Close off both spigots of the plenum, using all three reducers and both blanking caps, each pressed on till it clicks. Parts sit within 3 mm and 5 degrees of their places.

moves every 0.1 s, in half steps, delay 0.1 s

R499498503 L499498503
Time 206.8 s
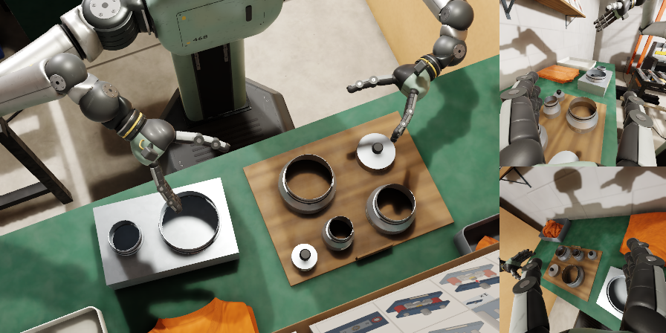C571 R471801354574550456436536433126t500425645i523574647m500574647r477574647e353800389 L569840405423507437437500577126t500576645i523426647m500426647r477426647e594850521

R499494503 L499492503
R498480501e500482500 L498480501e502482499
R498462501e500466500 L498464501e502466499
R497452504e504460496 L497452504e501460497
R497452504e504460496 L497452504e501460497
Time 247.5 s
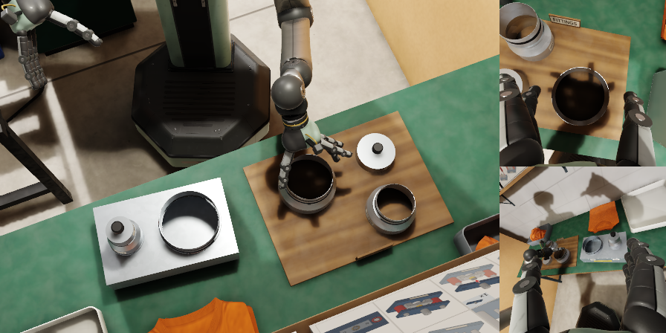C571 R404786409555551434417536458126t500425645i523574647m500574647r477574647e306785482 L532877381526583450411500454126t500576645i523400631m500426647r477398630e527871490

L499550503497500499500
L501542502
L502532504
L499518503
L499510503
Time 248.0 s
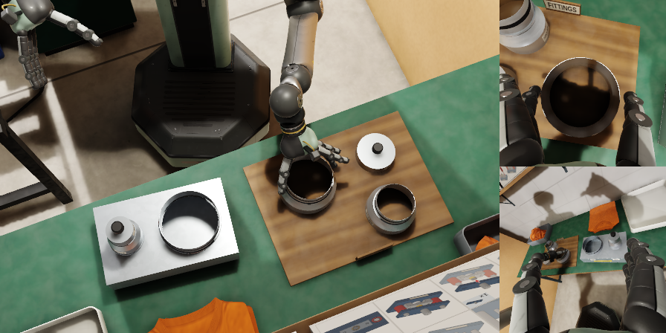C571 R404786409555551434417536458126t500425645i523574647m500574647r477574647e306785482 L532889382526582450411500454126t500576645i523400631m500426647r477398630e533871495

hold
L501500502
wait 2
Lt500496500i500498498m500504500
Lt500493500m500507500
Lt500490500m500510500
Lt500492500m500500501
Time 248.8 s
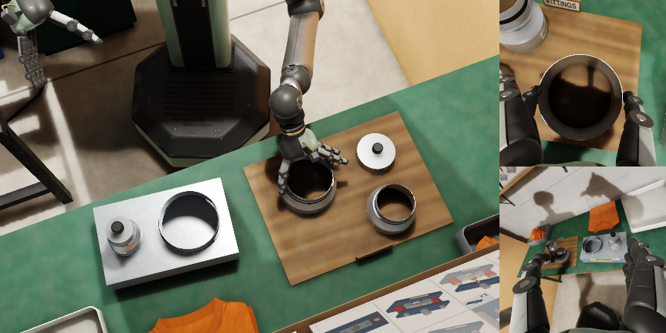C571 R404786409555551434417536458126t500425645i523574647m500574647r477574647e306785482 L532889382526582450411500454125t500572646i523400632m500429647r477398630e533871495

Lt500493503i500498499m500514504r500501500
Lt500479506i500501501m500540505r500503502
Lt500465505i500504503m500564498r500506505
Lt500462504i500506505r500506504
L501494502t500461502i500506505m500562494r500505503
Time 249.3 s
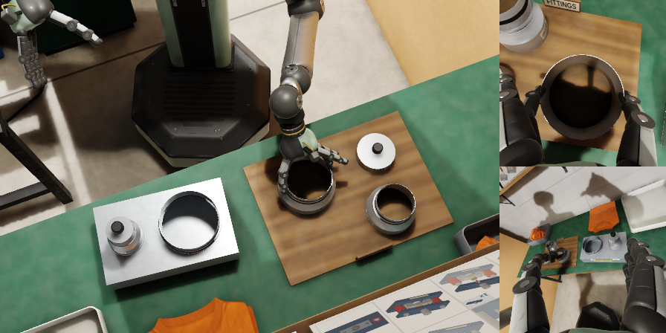C571 R404786409555551434417536458126t500425645i523574647m500574647r477574647e306785482 L532889382526582449411500454115t500567647i523402633m500434648r477405636e533871495

L501486502i500506505r500503502
L501468502i500506504r500501500
L501452502
L490438498500502500500t500463502i500503502r500498499e465502466
L476428492500506500500i500505503
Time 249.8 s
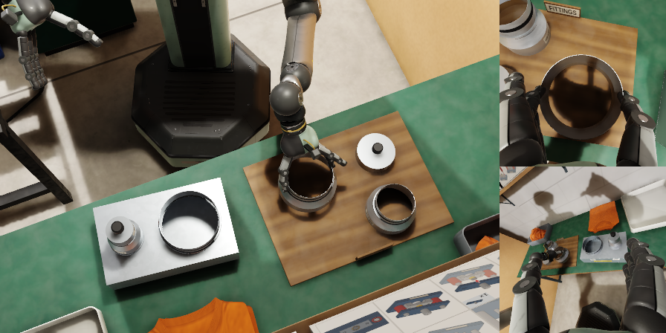C571 R404786409555551434417536458126t500425645i523574647m500574647r477574647e306785482 L532882382526582450411500454115t500566647i523410639m500433648r477415642e528871491

L456426484500510500500
L439430477500512500500
L428440474500514500500
L422446470500518500500i500503501
L417454468500518500500
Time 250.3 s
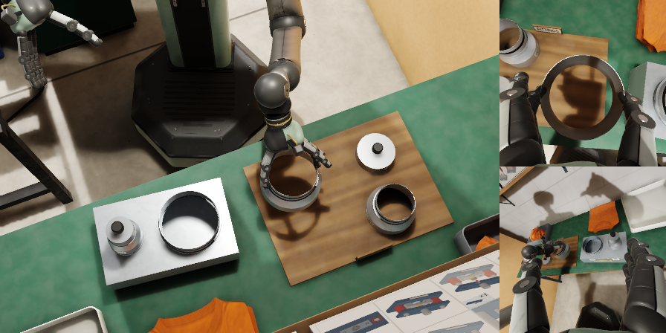C571 R404786409555551434417536458126t500425645i523574647m500574647r477574647e305784482 L516864375520582447407500464115t500567646i523415642m500435648r477412640e518869475

L415458469500518500500
L414462467498518501500i500504502m500561495
L411466467499518503500
L414468467501518502500
L412470468500518500500
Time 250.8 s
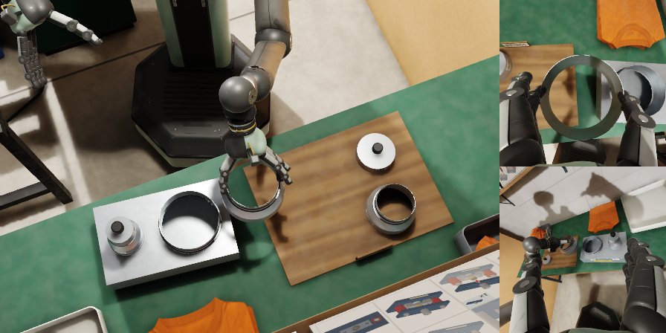C571 R404786409555551434417536458126t500425645i523574647m500574647r477574647e305784482 L495855366512582445402500479115t500567647i523420644m500434648r477411640e510864464

L409472467498518501500
L411478467498518501500
L417486468498518501500
L422496470498516501500
L439510477501512502500
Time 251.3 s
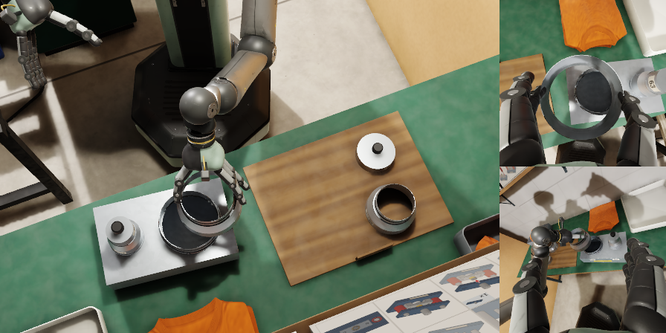C571 R404786409555551434417536458126t500425645i523574647m500574647r477574647e305784483 L467849355502582443400500497115t500567646i523421645m500434648r477411640e498855452

L461524486501508502500
L481528494
L496520500
L502512504
hold
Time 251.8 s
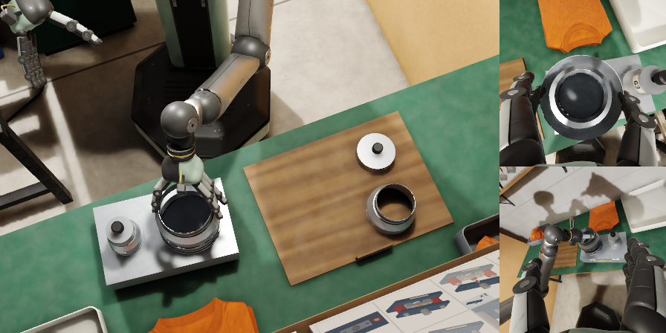C571 R404786409555551434417536458126t500425645i523574647m500574647r477574647e306784482 L459855352499583444400500502115t500567646i523421645m500434648r477411640e497855452

hold
hold
L501508502
L501518502
L501522502
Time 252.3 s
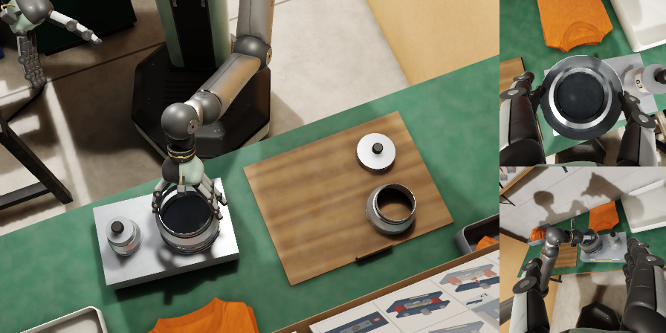C571 R404786409555551434417536458126t500425645i523574647m500574647r477574647e305784482 L459858352499583444400500502115t500567646i523421645m500434648r477411640e498855453

L501524502
L501524502
L502524504
L502526504
L504528503
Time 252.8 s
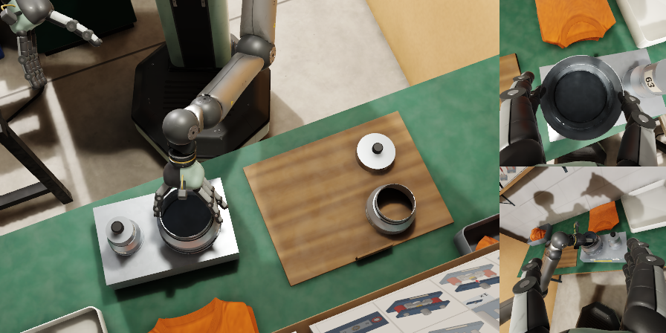C571 R404786409555551434417536458126t500425645i523574647m500574647r477574647e305784482 L459865352499583444400500502115t500567646i523421645m500434648r477411640e500857454

L503526501
L501526502
L503532501
L504538500502500499500
L504538500
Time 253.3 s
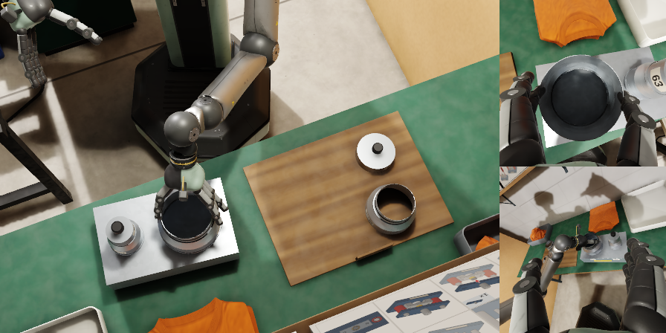C571 R404786410555550434417536458126t500425645i523574647m500574647r477574647e306784482 L458868352498581442400499502115t500566647i523421645m500433647r477411640e502858456

hold
hold
hold
L507528501t500472503i500501500m500548501
L505518502t500491502m500516503
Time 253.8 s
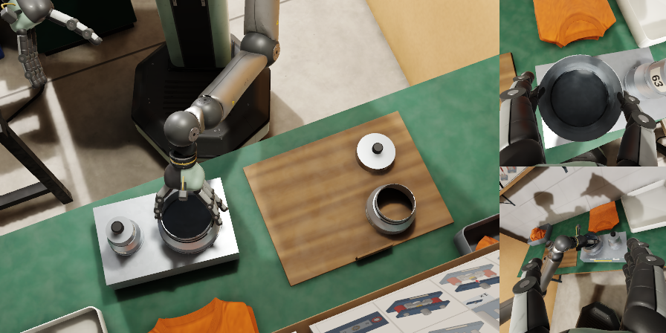C571 R404786410555550434417536458126t500425645i523574647m500574647r477574647e306785482 L458869352498581442400499502115t500566646i523421645m500433647r477411640e502858455

L505512502t500501500i500499500m500499500
L505504502i500499500
L506496504m500500501
L504488504t500500501m500500501
L504480504t500501501m500498501
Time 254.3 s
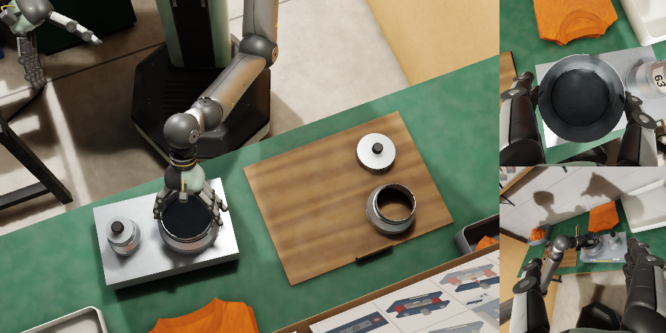C571 R404786409555551434417536458126t500425645i523574647m500574647r477574647e306785482 L459869352499582443400500502121t500569646i523421645m500430647r477411640e502858455

L504472504t500502501
L506460504t500502501
L517452503500498500500
L543456505500494500500t500502500i500491495m500499500r500494496
L572468509500488500500t500503499i500484490m500499499e509500500
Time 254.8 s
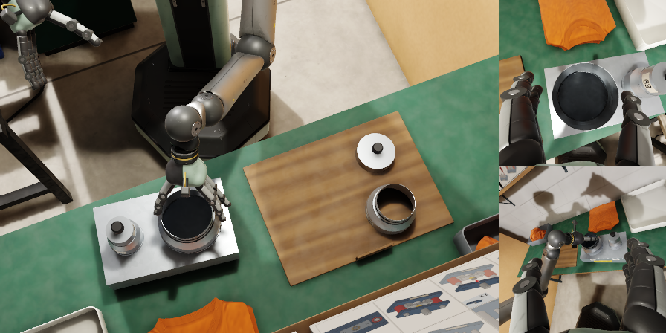C571 R404786409555550434417536458126t500425645i523574647m500574647r477574647e306784482 L463858352500582443400500500126t500572647i523420644m500428648r477411640e500856454

L593480511500486500500i500483489m500498499r500489492
L603492513500484500500t500502499i500487491
L605500512500482500500t500502499i500490493r500493494
L605506512502482499500r500493494
L605508512501484497500i500496497r500496497
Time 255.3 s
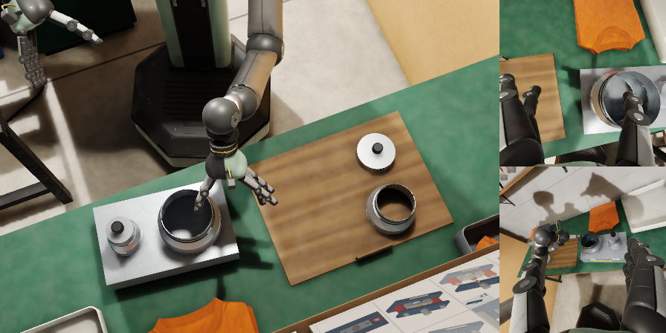C571 R404786409555551434417536458126t500425645i523574647m500574647r477574647e305784482 L488856355507582444401500487126t500575646i523400631m500426647r477403634e506859457

L603510513499484498500r500496496
L603512513500482500500r500497498
L605514512500482500500
L605512512499484498500
L605514512499482498500
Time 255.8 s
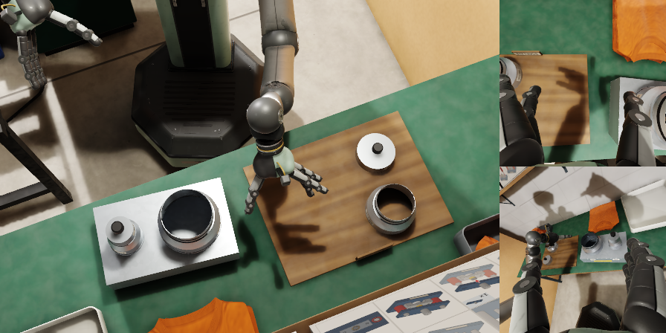C571 R404786409555551434417536458126t500425645i523574647m500574647r477574647e305784483 L519860358517582446405500470126t500576645i523398629m500426647r477398630e517863464

L604512510500482500500
L602512511500484500500
L601514514500484500500
L603514513499482498500
L602512511499482498500
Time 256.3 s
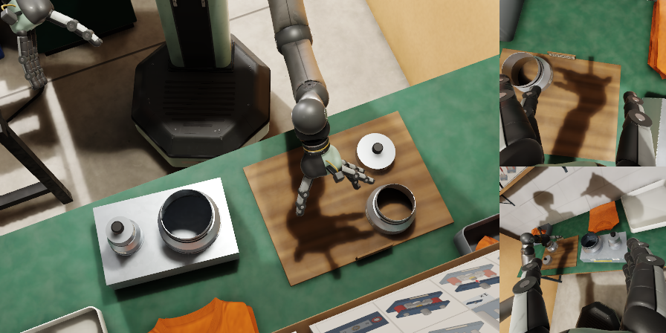C571 R404786409555551434417536458126t500425645i523574647m500574647r477574647e305784483 L548864361526582449411500455126t500576645i523398629m500426647r477398630e526863467

L603514513500482500500
L600516512500484500500
L600518512499484498500
L593518511499484498500
L583518509499486498500
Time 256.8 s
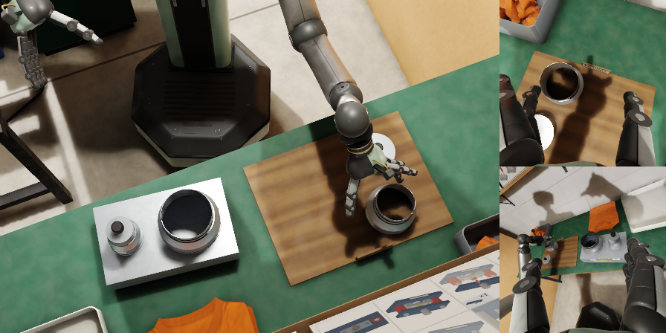C571 R404786409555551434417536458126t500425645i523574647m500574647r477574647e305784483 L575869364534582454419501441126t500576645i523398629m500426647r477399630e535861469

L565520509500490500500e530488503
L548520507500492500500e526490503
L531516504
L513514504
L504506504
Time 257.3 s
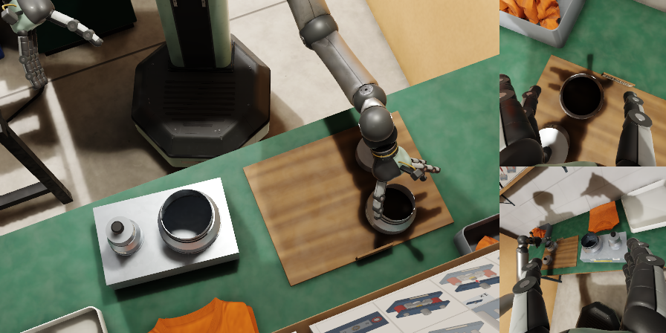C571 R405786409555551434417536458126t500425645i523574647m500574647r477574647e305785483 L587874365537582456423501437126t500576645i523398629m500426647r477399630e540859470

hold
hold
hold
L498516501499498498500t500498500m500501500
L496534500497498499500t500495500m500505500
L493546499497500499500
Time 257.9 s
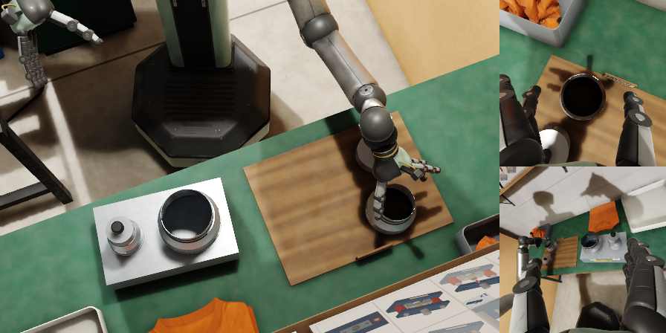C571 R404786409555551434417536458126t500425645i523574647m500574647r477574647e305785483 L587877365538582456423501436126t500574645i523398629m500427647r477399630e541860472

L494550501496500497500t500496499
L496542502t500497499m500503499
L499532503t500497501m500506501r500499499
L498520501t500486504i500503502m500524504r500501501
L499510503t500499500i500500499m500500499r500499499
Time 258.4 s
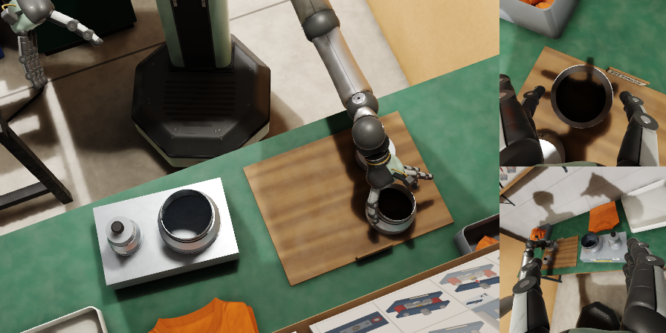C571 R404786409555551434417536458126t500425645i523574647m500574647r477574647e305784483 L586889365539581455423501436116t500569645i523398629m500435647r477399630e541861476

L499504503t500493501i500501501m500510501r500500499
Lt500505498i500498498m500489497r500498498
Lm500492498r500497497
Li500499499m500491498
Lt500498499m500500499r500497497
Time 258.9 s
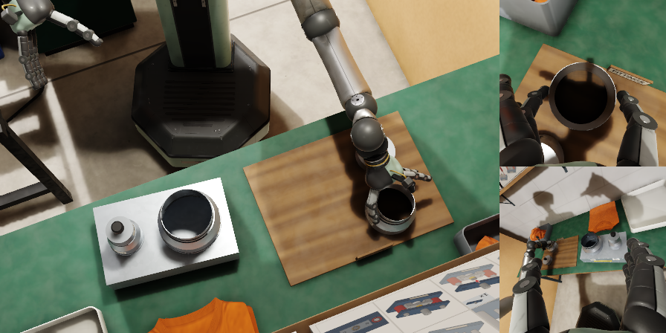C571 R404786409555551434417536458126t500425645i523574647m500574647r477574647e305785483 L586890365539580455423501436113t500567646i523398630m500436647r477400632e541862477

Lt500493499m500506500
Lt500490500m500509500
Lt500489500m500511500
Lt500492500m500511500
Lt500494500m500505500
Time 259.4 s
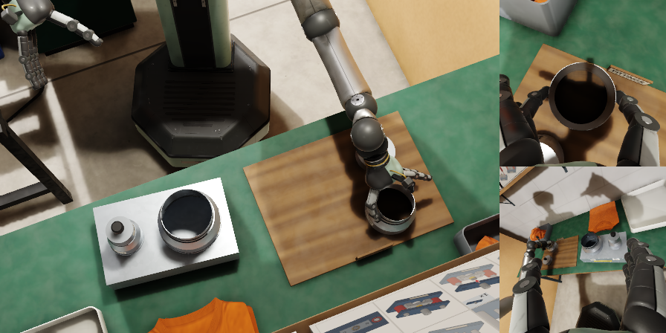C571 R404786409555551434417536458126t500425645i523574647m500574647r477574647e305785483 L586890365538580455423501436096t500557645i523397629m500444647r477401632e541862477

Lt500500501i500501501m500511501r500497497
Lt500485502i500504504m500533498r500499499
Lt500469499i500506505m500553490r500502502
Lt500462498i500506505m500555487r500505504
L501496502t500459495i500506505m500556483r500506504
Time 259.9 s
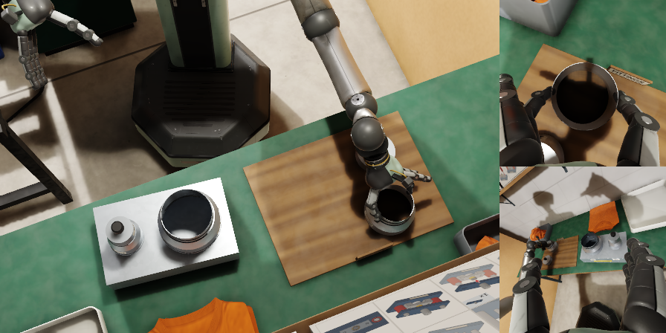C571 R404786409555551434417536458126t500425645i523574647m500574647r477574647e305785483 L586890365538580455423500436091t500558646i523402633m500450647r477404635e541862477

L501488502t500457494i500506505r500506504
L496474502i500507505r500505504
L485460501t500460495i500507505r500507504
L470448499500504500500
L449442497500508500500t500461495i500505503m500556484r500504502
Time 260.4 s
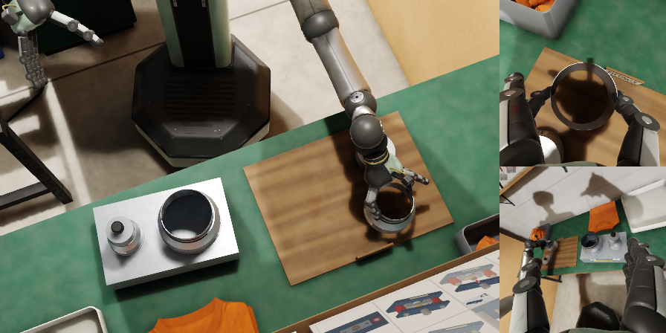C571 R405786409555551434417536458126t500425645i523574647m500574647r477574647e305784483 L583882364538581454422501437090t500557645i523411640m500449647r477414641e540862475

L431442497500510500500t500462496i500503502m500554485r500505502
L415444496500514500500t500464496m500553486r500505502
L407446493500516500500i500502501m500552487r500505502
L402450492500516500500t500465497i500501500r500504502
L402452492500516500500m500551488
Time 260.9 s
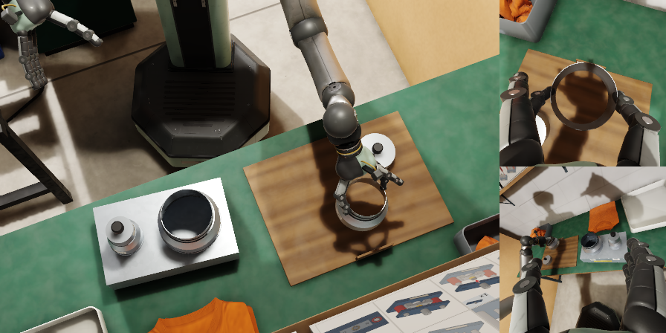C571 R404786409555551434417536458126t500425645i523574647m500574647r477574647e305784483 L559868362532580450415501447090t500557645i523415642m500449647r477420644e532863471

L400456493501518502500t500466497i500502501
L401456494501518502500t500461495i500504502m500554485e456498471
L400456493500516500500t500460495m500556484e458494470
L397458492500518500500t500459495m500557483
L400458493501518502500i500503501
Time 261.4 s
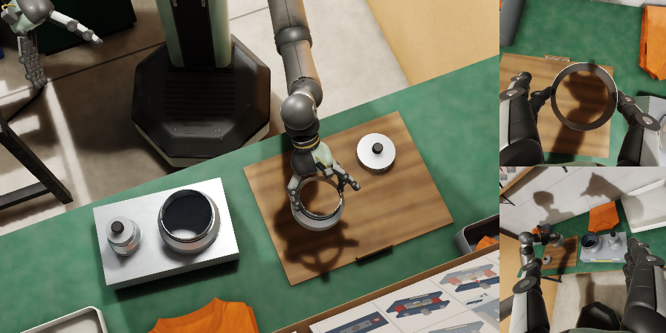C571 R404786409555551434417536458126t500425645i523574647m500574647r477574647e305785482 L534857360524580446408501460090t500557645i523418644m500449647r477422645e524862465

L398456493499518503500t500460495
L400458493498518501500
L400458493500518500500i500502501
L400458493500518500500
L400458493500518500500
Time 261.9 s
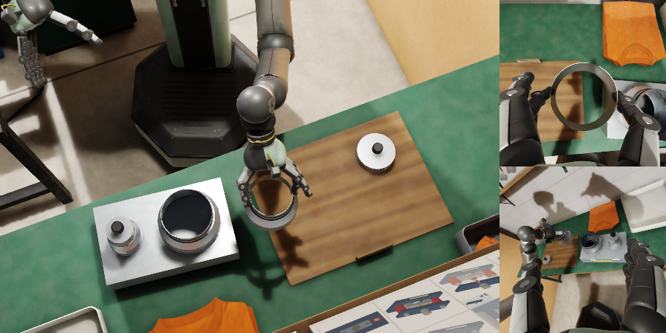C571 R404786409555551434417536458126t500425645i523574647m500574647r477574647e305785483 L505846357514580442403501477090t500557645i523421645m500449647r477422645e513859457

L401462494501518502500
L398462493501518502500e444474470
L398466493500518500500e448472473
L400472493498516501500e454472476
L404484492498516501500
